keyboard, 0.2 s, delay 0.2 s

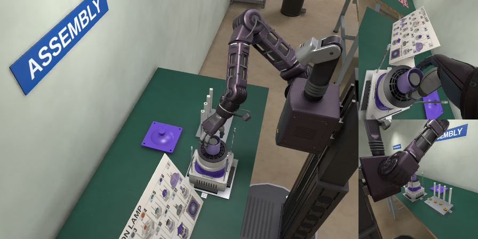R 97 893 691, 0 100 -1, -84 0 -55, 64, tips 13 1 105, 20 77 106, 5 78 105, -8 33 56, -18 33 50. Base. Camera 1124, -3 74 67, 100 3 0

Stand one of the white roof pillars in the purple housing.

> a13 r15 w24 e2 x24 thumb 0 1 0 index 0 -1 0 middle 0 -3 0
